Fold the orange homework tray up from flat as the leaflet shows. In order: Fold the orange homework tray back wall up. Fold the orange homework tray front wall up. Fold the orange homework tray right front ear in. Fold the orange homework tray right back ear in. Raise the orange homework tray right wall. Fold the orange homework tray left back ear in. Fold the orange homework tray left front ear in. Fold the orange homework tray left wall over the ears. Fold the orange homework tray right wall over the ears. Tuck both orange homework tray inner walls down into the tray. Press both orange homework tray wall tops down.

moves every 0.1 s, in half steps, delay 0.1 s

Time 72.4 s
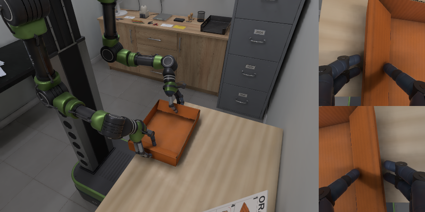C540 R481687402541591492454513412040t500470646i512528646m488527647e379634440 L517687470531590471454488412038t500529645i512473647m488473646e428634535

R496508495494500507500 L501510502508500499500t500503500
R495512493489500511500t500501499i500503500m500503500 L501512504514500499500t500505500i500496500m500496500
R494516491484500515500i500503500 L503516507520500496500i500497500
R494518491482500516500t500501499m500502500 L503518507522500496500
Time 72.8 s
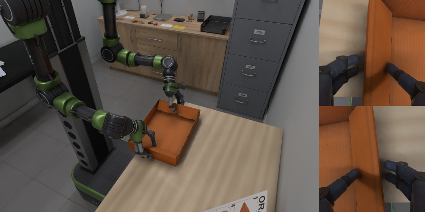C540 R481687401539592489454509412043t500469645i512529646m488530647e379634439 L517688470532591474454492412046t500533646i512471647m488471646e429634535

R495526493479500517500 L502526506525500492500
R495530498478500515500t500501500 L501530504526500490500t500499500
R496526500481500512500 L501526502520500490500t500498500
R497516497 L501514504t500497500
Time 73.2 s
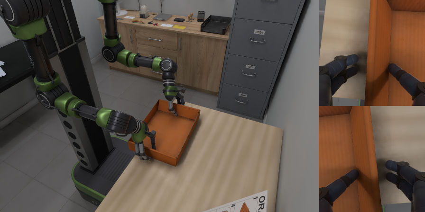C540 R480691400531593479454496411044t500469645i512531646m488531647e380634438 L518691471536592486453505412049t500536646i512469647m488469646e430634536

R490506487t500501500 L506508515507500497500t500496501
R486502475494500502500 L514506529508500499500
R482500464t500501500 L520504539t500494500
R477498459495500504500 L522504545t500491500
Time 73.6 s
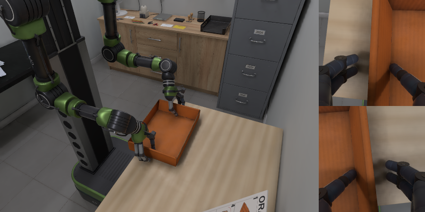C540 R479691399530592476454492412049t500465645i512531646m488531647e379634438 L518691473537592488453508412053t500540646i512469647m488469646e430634536

R476498456t500507500 L523504547506498498500t500487499
R476496456t500512500 L523502547t500483499
R480498461t500520499 L520502539t500477498
R484500470t500528498 L517502532t500469497
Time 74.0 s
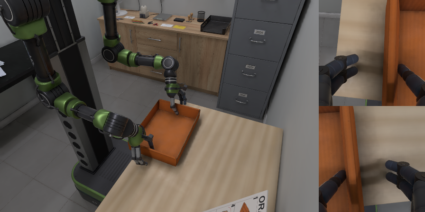C540 R476690394529593476454492411067t500446646i512531646m488531647e380634438 L521690478537592489453508412067t500554646i512469647m488469646e430634535

Rt500537497 Lt500461496
R491502482t500543496 Lt500455495
Rt500548494 Lt500450493
Rt500552492 Lt500446490
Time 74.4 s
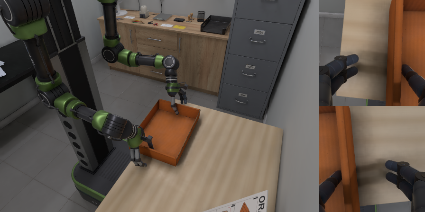C540 R476690392529593477455492411071t500443645i512531646m488531647e380634439 L522690479537592489453508412071t500557646i512469647m488469646e430634534

Rt500554490 Lt500446489
Lt500449489
Rt500545489
hold
